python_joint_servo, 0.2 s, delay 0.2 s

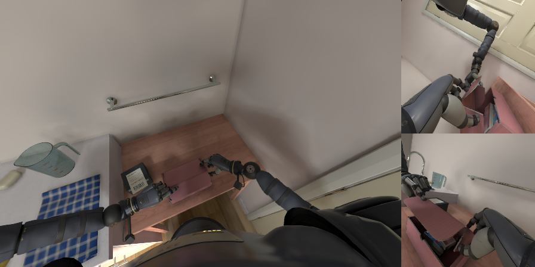R joints -10 34 -24 106 89 -31 -48, 388 -84 119, 9 59 -80, 69 54 48, 27, tips 15 18 125, 15 75 125, 7 44 74, -10 40 66, -22 39 59. L joints 37 59 -104 105 -144 -39 160, 311 89 134, 42 -67 -62, 4 69 -72, 39, tips 16 -10 125, 15 -84 125, 6 -43 67, -10 -41 60, -21 -41 54. Torso joints 858. Base. Head -10 52. Camera 124 -13 762, 61 -11 -79, -17 -98 0
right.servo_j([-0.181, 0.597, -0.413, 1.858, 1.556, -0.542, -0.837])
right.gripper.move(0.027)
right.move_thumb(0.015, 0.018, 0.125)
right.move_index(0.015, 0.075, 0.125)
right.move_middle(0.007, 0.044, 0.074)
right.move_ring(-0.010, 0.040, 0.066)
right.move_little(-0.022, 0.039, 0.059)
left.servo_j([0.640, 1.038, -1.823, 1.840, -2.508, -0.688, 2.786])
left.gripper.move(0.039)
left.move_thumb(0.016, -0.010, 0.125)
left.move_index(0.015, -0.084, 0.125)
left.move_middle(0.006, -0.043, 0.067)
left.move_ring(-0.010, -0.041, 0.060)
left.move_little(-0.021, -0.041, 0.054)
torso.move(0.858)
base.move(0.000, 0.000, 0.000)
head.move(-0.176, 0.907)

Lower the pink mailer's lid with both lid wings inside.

right.servo_j([-0.212, 0.597, -0.404, 1.876, 1.523, -0.500, -0.807])
right.move_thumb(0.016, 0.018, 0.124)
right.move_index(0.015, 0.076, 0.125)
right.move_little(-0.021, 0.039, 0.059)
left.servo_j([0.640, 1.038, -1.823, 1.840, -2.507, -0.687, 2.785])
left.move_thumb(0.016, -0.009, 0.126)
left.move_index(0.015, -0.085, 0.125)
left.move_middle(0.006, -0.043, 0.068)
left.move_ring(-0.010, -0.041, 0.061)
left.move_little(-0.021, -0.040, 0.054)
